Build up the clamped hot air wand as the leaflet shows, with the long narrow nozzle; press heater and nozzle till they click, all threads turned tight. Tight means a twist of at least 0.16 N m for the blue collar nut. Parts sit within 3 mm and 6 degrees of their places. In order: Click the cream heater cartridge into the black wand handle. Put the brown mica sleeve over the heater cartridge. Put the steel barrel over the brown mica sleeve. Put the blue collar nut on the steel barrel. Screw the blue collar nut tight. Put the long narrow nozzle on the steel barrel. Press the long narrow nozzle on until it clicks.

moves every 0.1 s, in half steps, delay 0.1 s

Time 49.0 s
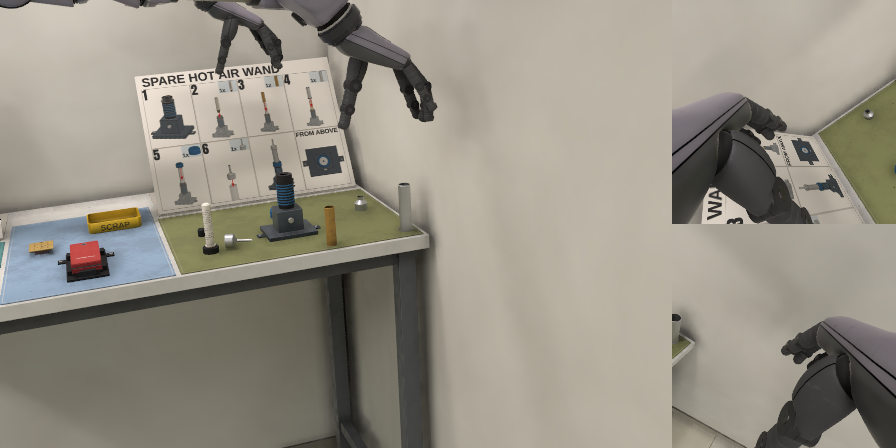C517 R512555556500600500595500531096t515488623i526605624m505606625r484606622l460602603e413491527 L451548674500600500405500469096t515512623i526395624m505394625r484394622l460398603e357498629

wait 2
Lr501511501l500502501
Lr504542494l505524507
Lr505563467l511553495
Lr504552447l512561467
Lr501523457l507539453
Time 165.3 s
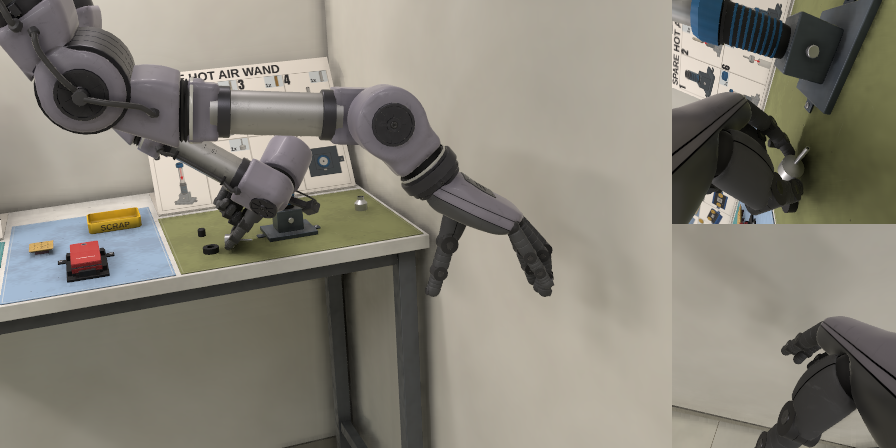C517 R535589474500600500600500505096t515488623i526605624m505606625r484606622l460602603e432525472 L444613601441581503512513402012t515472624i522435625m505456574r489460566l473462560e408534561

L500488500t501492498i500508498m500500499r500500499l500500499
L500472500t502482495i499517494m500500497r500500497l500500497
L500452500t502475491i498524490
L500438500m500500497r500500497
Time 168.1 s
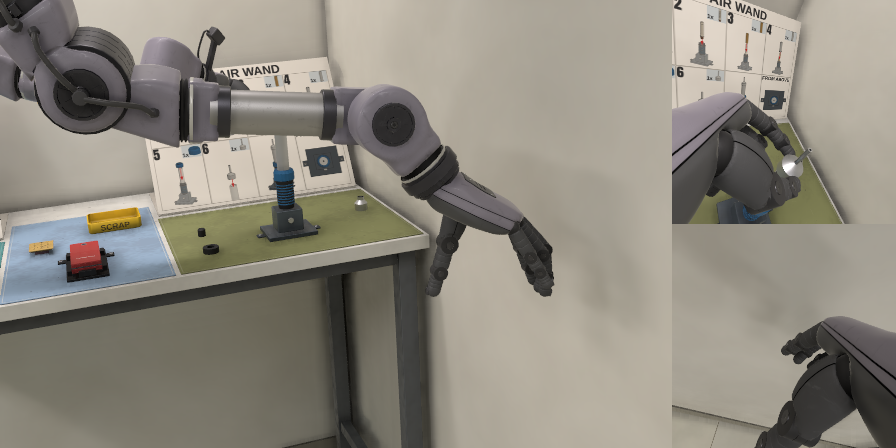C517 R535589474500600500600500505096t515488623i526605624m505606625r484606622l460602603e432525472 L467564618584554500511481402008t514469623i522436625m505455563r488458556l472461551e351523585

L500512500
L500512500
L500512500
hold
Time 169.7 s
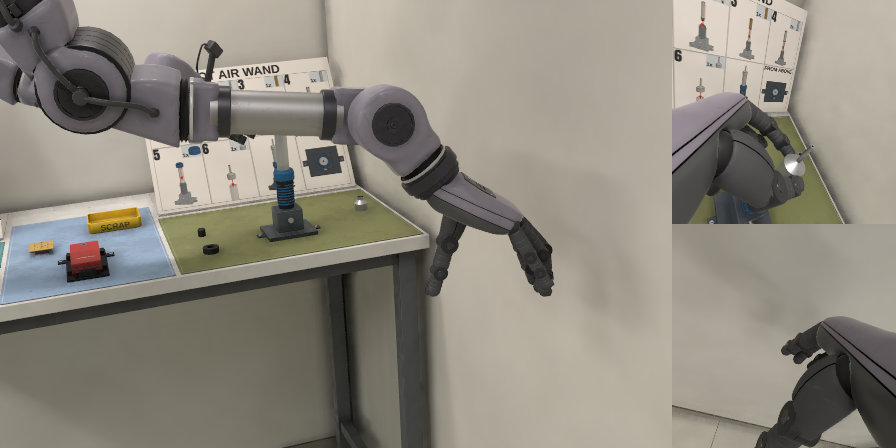C517 R535589474500600500600500505096t515488623i526605624m505606625r484606622l460602603e432525472 L467569618586552498511479403009t517470624i522437625m505455563r488457556l472460551e351523585

hold
Lt502476491
hold
Lt502482494i499518493
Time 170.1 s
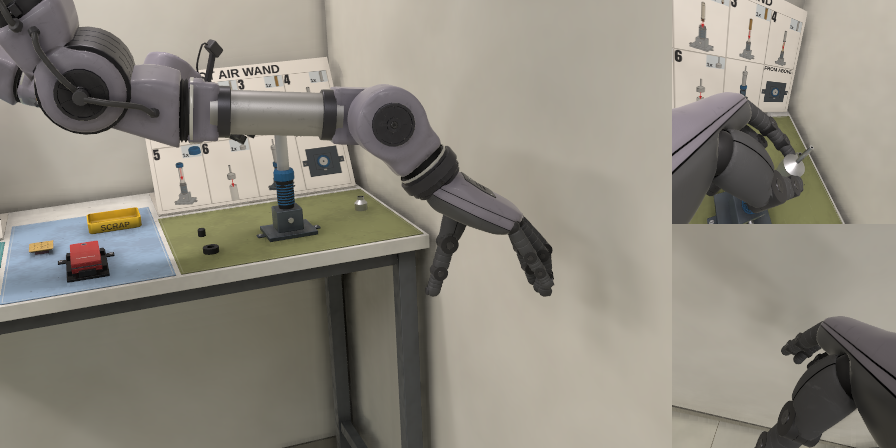C517 R535589474500600500600500505096t515488623i526605624m505606625r484606622l460602603e432525472 L467569618585552498511479403008t516469624i522437625m505455563r488457556l472460551e351523585

Lt502494498i500506498
Lt501501500i500499500
Lt501501500
L500502500t501501500
Lt501501500i500500499
Lt500503500i500498500
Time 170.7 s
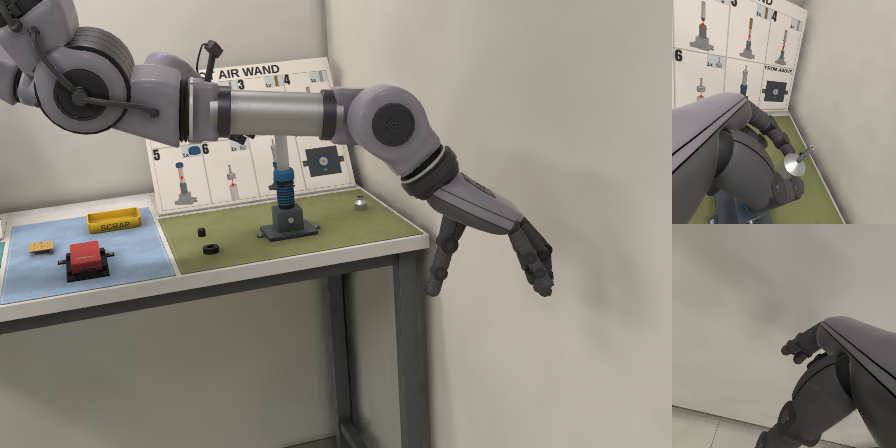C517 R535589474500600500600500505096t515488623i526605624m505606625r484606622l460602603e432525472 L467569618585552498511479403012t517472624i522434625m505455563r488457556l472460551e351523585

Lt500504500i500496500
hold
Li500498500m500501504r500502504l500501503
L500498500502500500500t499501500i500500501m500502507r500503506l500501504
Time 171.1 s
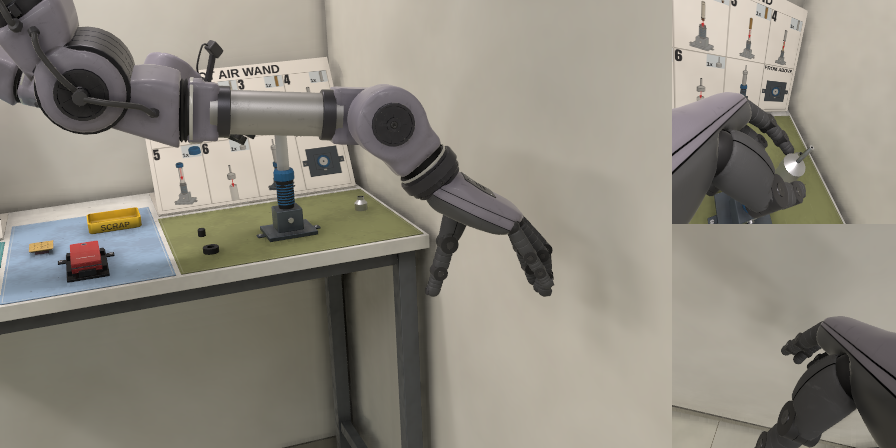C517 R535589474500600500600500505096t515488623i526605624m505606625r484606622l460602603e432525472 L467569618585552498511479403017t517476624i522431625m505455563r488457556l472460551e351523585

L500490500510500499500i500501500m500501509r500503507l500501504
L498482500518500499500t499498500i500501500m500500508r500501507l501502506
L498478500514500499500t499495500i500503500
L500482500t499491500i499506500
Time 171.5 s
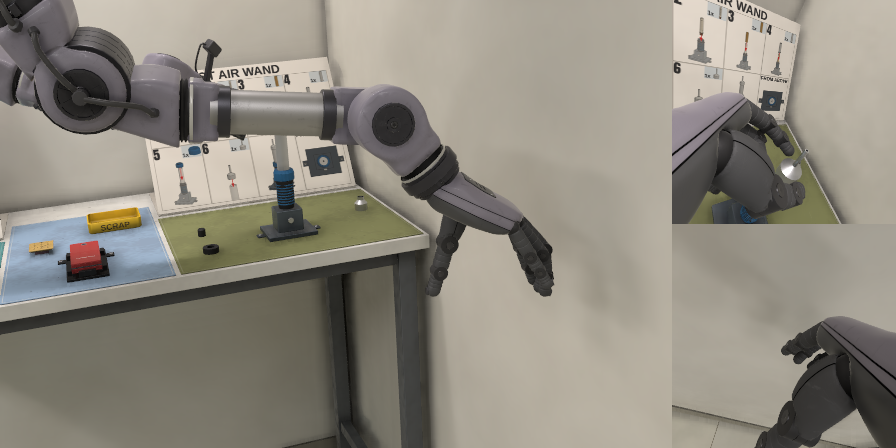C517 R535589474500600500600500505096t515488623i526605624m505606625r484606622l460602603e432525472 L467566618586552503511487401016t516475624i522432625m505457573r489460565l473462557e351523584

L502488500t499491500i499509500
L500494500t500496500i500505500
Lt500496500i499505500
L500502502t501497499i500504499
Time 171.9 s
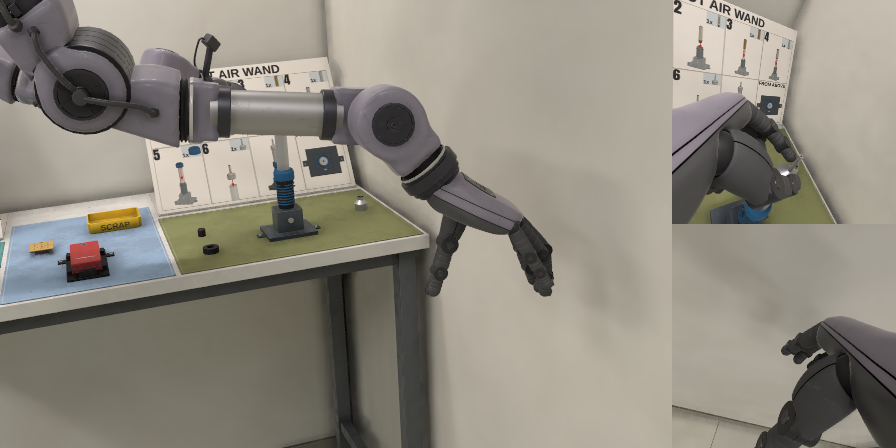C517 R535589474500600500600500505096t515488623i526605624m505606625r484606622l460602603e432525472 L467564618586552503511488401004t515467624i522439626m505457574r489460566l473463559e350523584

Lt501489497i499511496m500500498r500500498l500499498
L500504500t500499500i500501500m500499500r500501500l500500501
L500506498t500495498i499506498m500500499r500500499l500500499
L500512500t501487495i499513495m500500497r500500497l500500498
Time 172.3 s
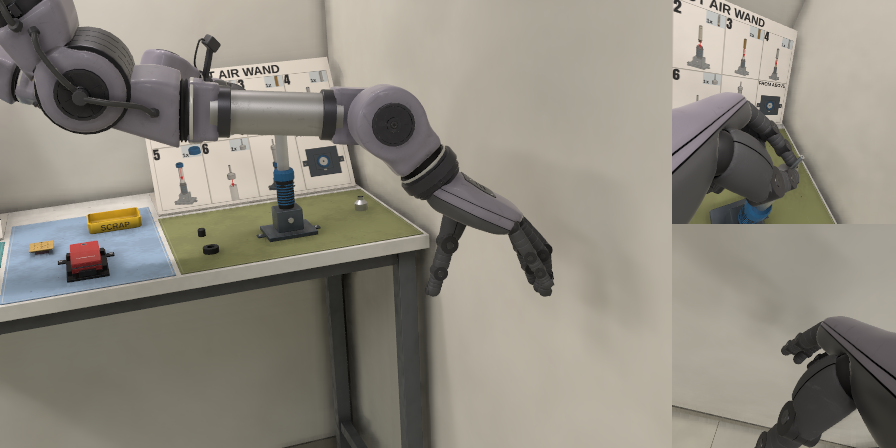C517 R535589474500600500600500505096t515488623i526605624m505606625r484606622l460602603e432525472 L467565618586551503511488401000t516462623i521444624m505456574r489460565l473462559e350523584

L500514500t501486494i499515493
L496518500t500484494m500500497r500500497l500500498
L494520500m500500497r500500497l500500498
L492522501t499486495i499510496m500500497l500500498
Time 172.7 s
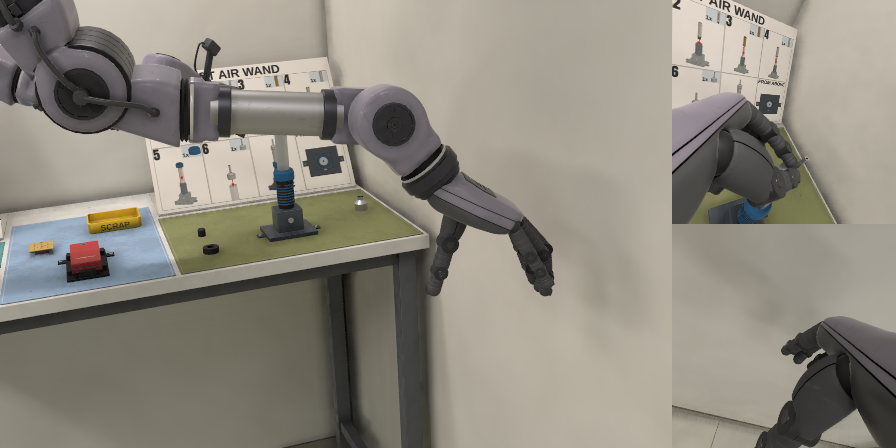C517 R535589475500600500600500505096t515488623i526605624m505606625r484606622l460602603e432525472 L467566618586551503510488401000t517462623i521448623m505456570r489460561l473462556e350523584

L494520500t499488496i499508497m500500497r500500497l500500498
L492524501t499490497m500500497r500499497l500499498
L492526501t499492498i500505498m500500497l500499498
Lt499494498i500503499m500500497r500499498l500499498
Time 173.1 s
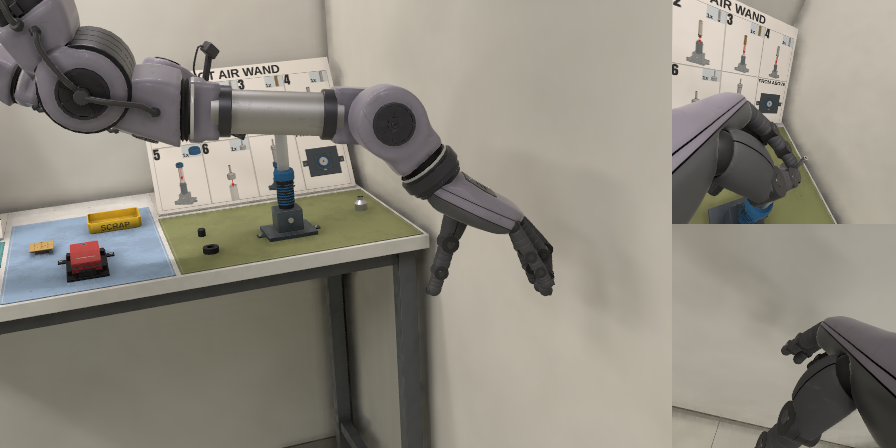C517 R535589475500600500600500505096t515488623i526605624m505606625r484606622l460602603e432525472 L467567618587550503510488401000t518462623i521448624m505456566r488459558l473462554e350523584

L494524498500498506500t498496499i500501500m500499498r500499499l500499498
L494522498t497498499i500499500l500499499
L496514498i500498500m500500501r500500501l500500501
L500506498t498499500
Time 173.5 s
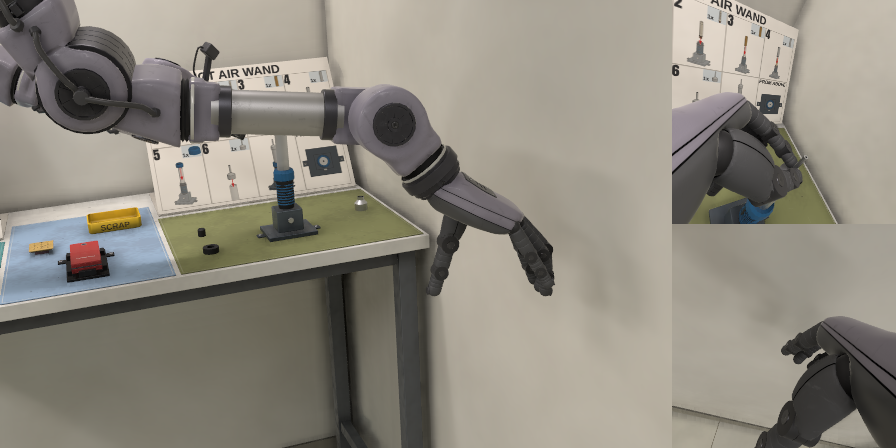C517 R535589475500600500600500505096t515488623i526605624m505606625r484606622l460602603e432525472 L467567619586550503510488401000t519463624i521447624m505455564r488458557l472460552e350523584

L500498498t499500500i500501500l500501500
L500494500t500501500i500501500m500500499r500500499l500500499
L502494502i500501500
Lt501502500i500499500
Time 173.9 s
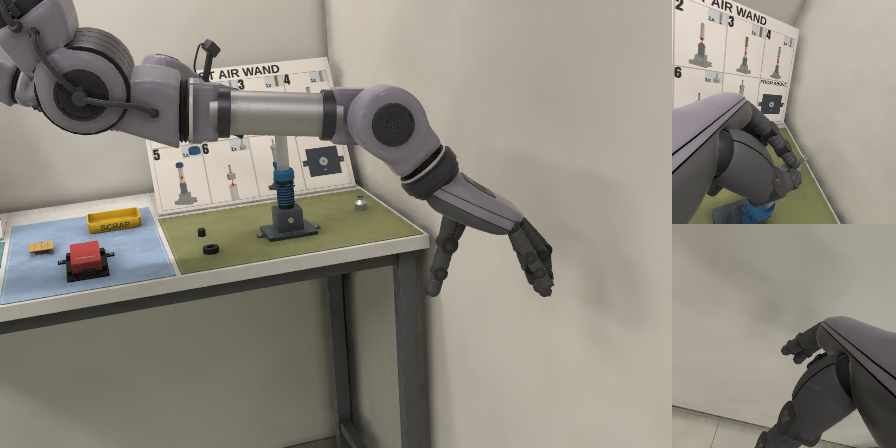C517 R535589474500600500600500505096t515488623i526605624m505606625r484606622l460602603e432525472 L466566618585552503511488401000t518463624i521446624m505456564r488458557l473461552e350523584

hold
Lt500503500i500497500
Lt499507501i501492501m500500503r500501503l500501502
Lt498510500i501488501m500500506r500501505l500501505
Lt498509500i501489501m500501507r500501505
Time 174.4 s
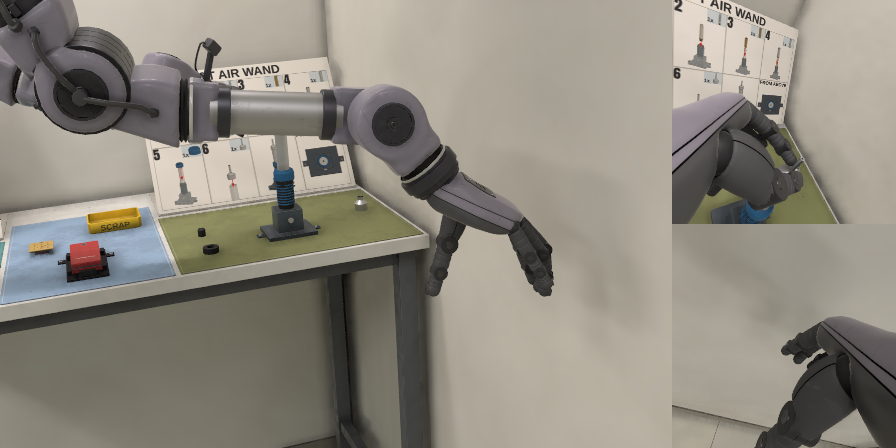C517 R535589474500600500600500505096t515488623i526605624m505606625r484606622l460602603e432525472 L467566618585552503511488401003t518467624i521443624m505456564r488459557l473461552e351523584

Lt498505500m500500506r500501506l500501505
Li500497501m500500505
L500502500498500500500t499501501r500500503
L500508500494500500500i500499500l500500501
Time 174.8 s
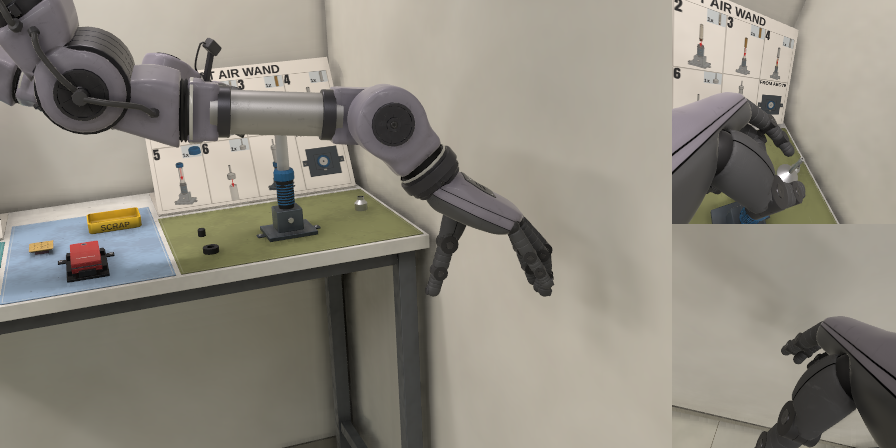C517 R535589474500600500600500505096t515488623i526605624m505606625r484606622l460602603e432525472 L467566618585552503511488401016t516476624i522432625m505456572r489460564l473463558e351523584

L500514500490500501500r500500501
L500518500490500501500
L498518500t500497499i500501500
L498512500t500494499i500504500
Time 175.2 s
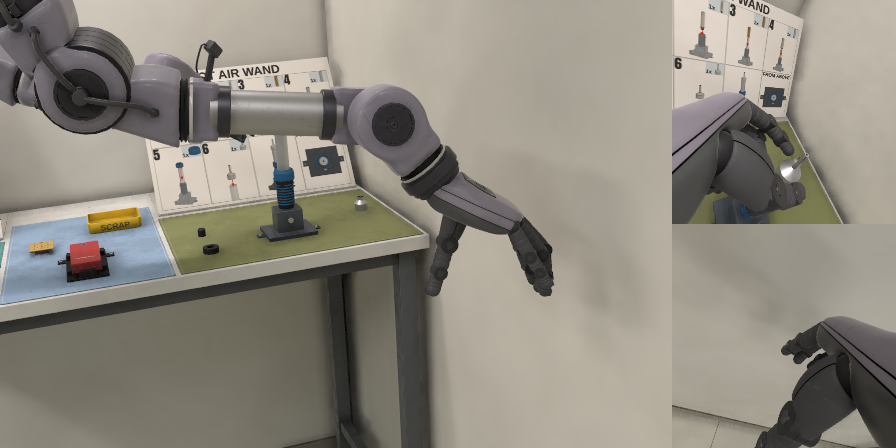C517 R535589474500600500600500505096t515488623i526605624m505606625r484606622l460602603e432525472 L467568618585552500511482402017t516476625i522431625m505456574r489460566l473463559e351523584

L498506500
Li500504500
Lt500502500i500504500
Lt499501500i500499500
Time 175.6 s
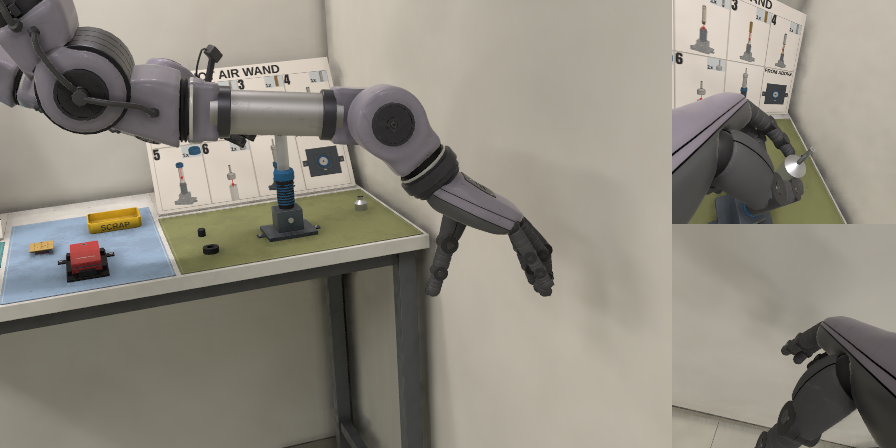C517 R535589474500600500600500505096t515488623i526605624m505606625r484606622l460602603e432525472 L466570618585552500511482402011t516472624i522435625m505456574r489460566l473463559e351523584

Lt500494499i500505499m500500499r500500499
Lt501487497i499511496m500500497r500500497l500500498
Lt502483495i499516494
L500498500m500500497r500500497l500500497
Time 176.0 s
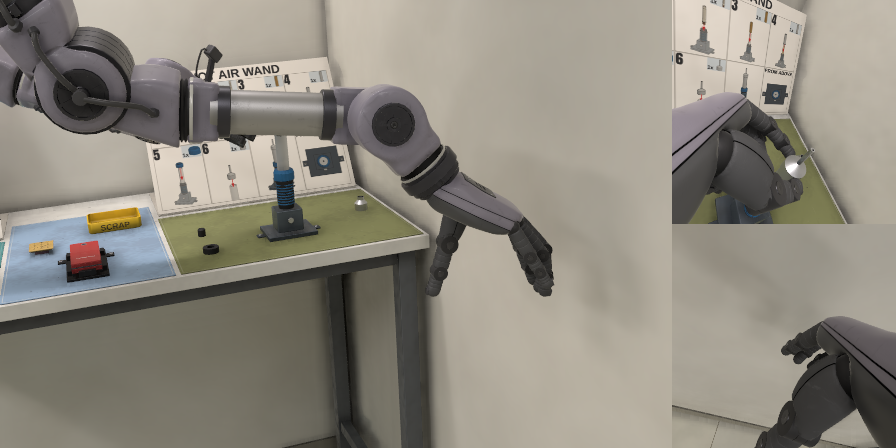C517 R535589474500600500600500505096t515488623i526605624m505606625r484606622l460602603e432525472 L466570618585552500511482402010t515471624i522436625m505456573r489460565l473463559e351523584

L502496500t502484496i499515495m500500497r500500497
L502496500m500500497l500500498
Lm500500497r500500497l500500498
Lm500500497r500499497l500500498
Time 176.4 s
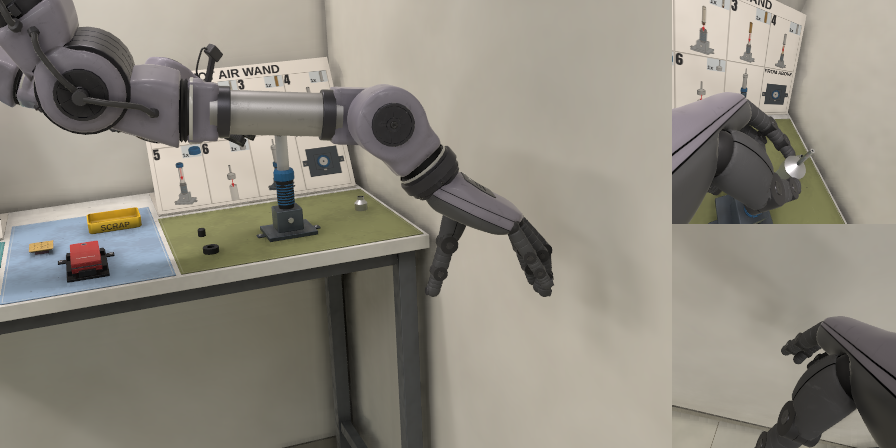C517 R535589474500600500600500505096t515488623i526605624m505606625r484606622l460602603e432525472 L467570618585552500511482402008t514470624i522437625m505456569r489460561l473463556e351523584

hold
Lt503488497i499513496m500500498l500500498
L500500500t501495499i499505499m500500501r500501500l500499500
L502502500t500501500i500499500r500501501l500500501
hold
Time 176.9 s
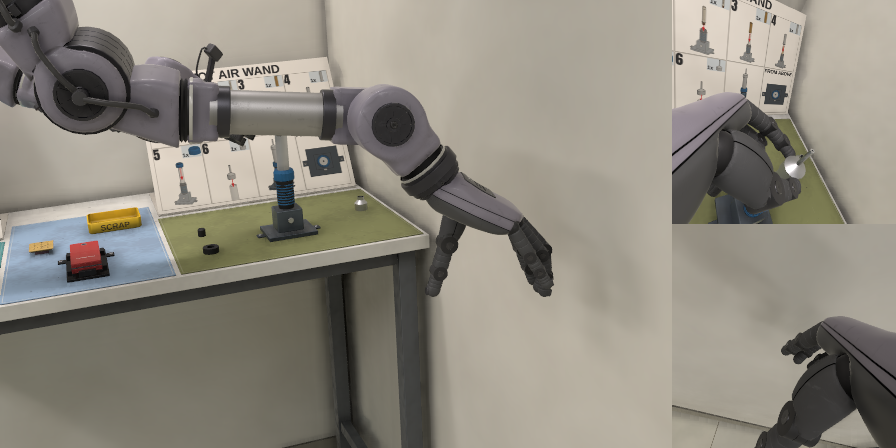C517 R535589474500600500600500505096t515488623i526605624m505606625r484606622l460602603e432525472 L467570618585552500511482402009t514470624i522437625m505456566r488459558l473462553e351523584

L500502500t500501500r500500501
Li500499500
Lt500502500i500498500
Lt501507500i501493500m500500502r500500502l500500501
Lt501510500i501491500m500500504r500500504l500500503
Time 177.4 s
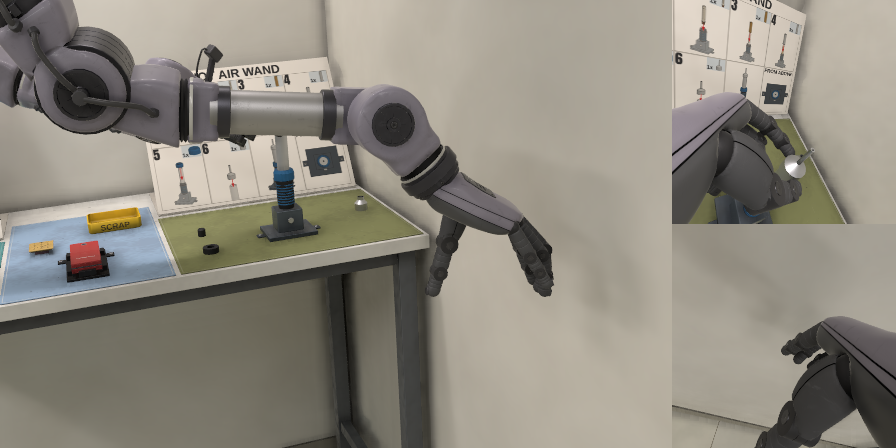C517 R535589474500600500600500505096t515488623i526605624m505606625r484606622l460602603e432525472 L467570618585552500511482402012t513472624i522434625m505456567r489460559l473463555e351523584

L488490499t501508500i501493500m500500505r500500505l500500504
L473478492m500500504r500500504
L458476477m500500503r500500503l500500502
L447480460
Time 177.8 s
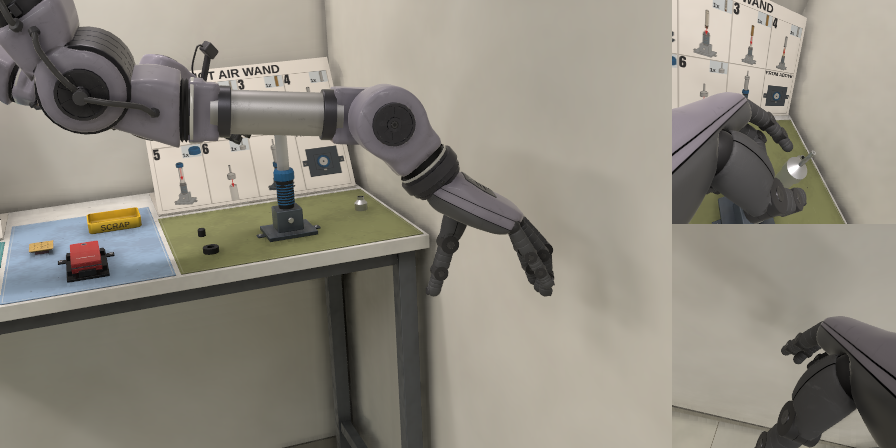C517 R535589474500600500600500505096t515488623i526605624m505606625r484606622l460602603e432525472 L464568618585552500511482402025t514481624i523426625m505456572r489460564l473463558e348522584

L444484444
L444486438
L452490445
L461492459
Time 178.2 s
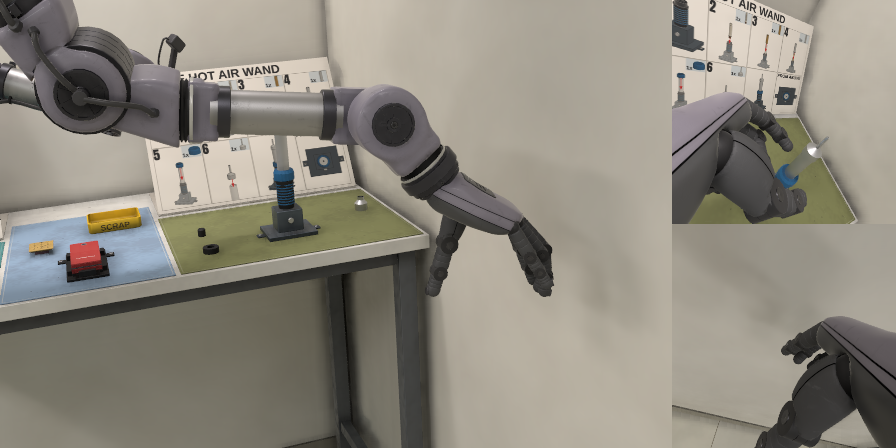C517 R535589474500600500600500505096t515488623i526605624m505606625r484606622l460602603e432525472 L452564607585553501512482402026t515482624i523425625m505456574r489460566l473463559e337517573

L479494479
L493498492
hold
hold
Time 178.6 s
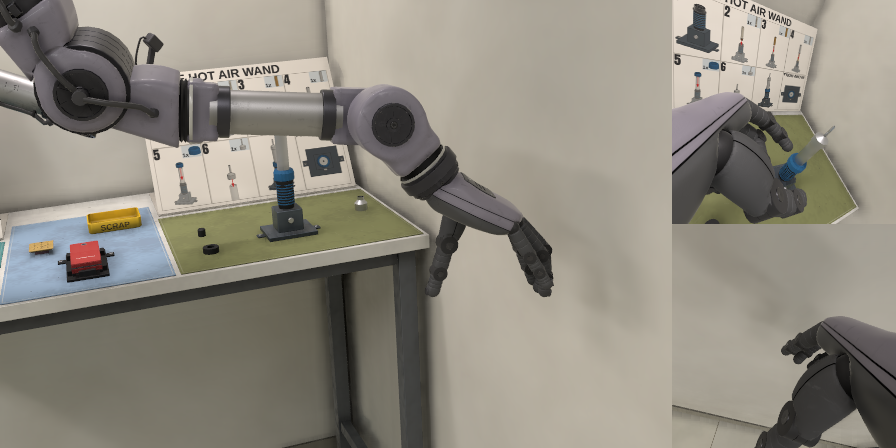C517 R535589474500600500600500505096t515488623i526605624m505606625r484606622l460602603e432525472 L447563601585552500511482402026t515482624i523425625m505456574r489460566l473463559e332513566

hold
hold
hold
hold
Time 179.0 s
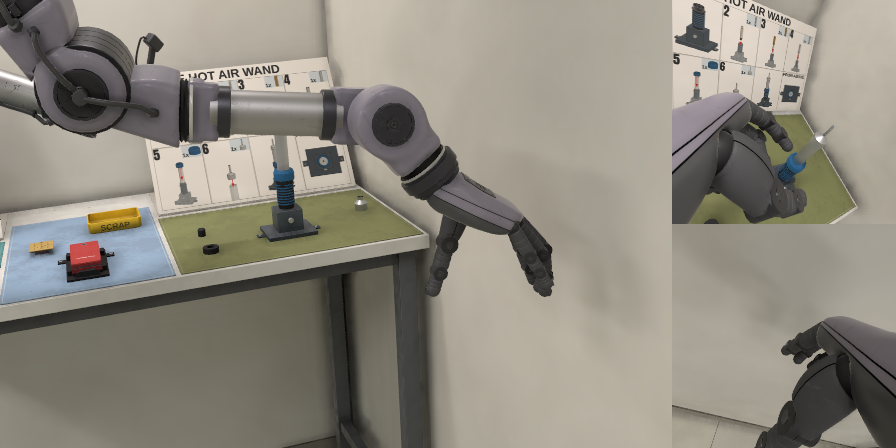C517 R535589474500600500600500505096t515488623i526605624m505606625r484606622l460602603e432525472 L447563601585552500511482402026t515482624i523425625m505456574r489460566l473463559e332513566

hold
hold
hold
hold
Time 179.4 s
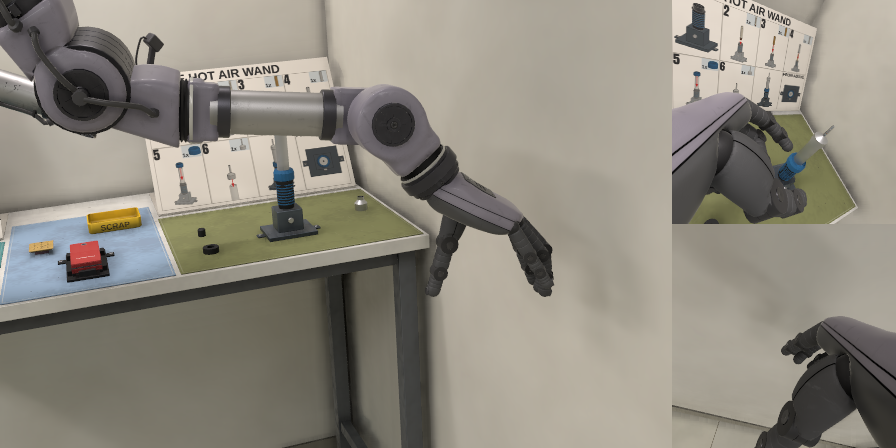C517 R535589474500600500600500505096t515488623i526605624m505606625r484606622l460602603e432525472 L447563601585552500511482402026t515482624i523425625m505456574r489460566l473463559e332513566

done
